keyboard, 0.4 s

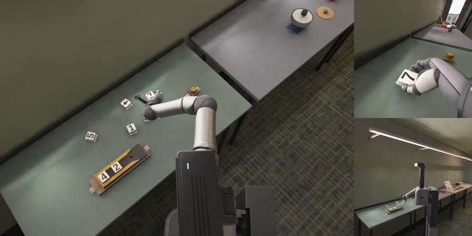R -131 1278 747, -45 74 51, 75 0 67, 33, tips 13 16 104, 20 61 105, 5 62 105, -8 34 50. Base. Camera 1311, 0 90 44, 100 0 0

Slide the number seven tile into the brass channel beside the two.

> a12 r16 s71 e1 x15 ring 0 1 -3
